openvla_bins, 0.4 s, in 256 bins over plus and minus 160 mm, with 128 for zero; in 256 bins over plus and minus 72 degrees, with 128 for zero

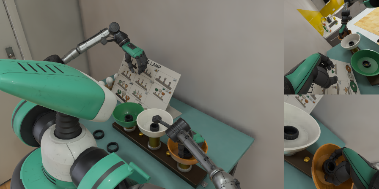R 173 221 913, 1 82 57, 67 -43 61, 48, tips 16 15 124, 24 77 125, 7 78 125, -10 42 56, -22 42 51. L -29 -115 1131, 14 86 50, -80 -20 56, 27, tips 15 -25 125, 21 -68 125, 4 -67 125, -13 -68 122, -27 -71 109. Base. Camera 823, -1 -82 -57

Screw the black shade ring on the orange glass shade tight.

128 128 128 129 192 172 88 128 128 128 128 128 128 128 128 128 128 128 128 128 128 128 128 128 128 128 128 128 72 128 128 128 128 128 128 128 128 128 128 128 128 128 128 128 128 128 128
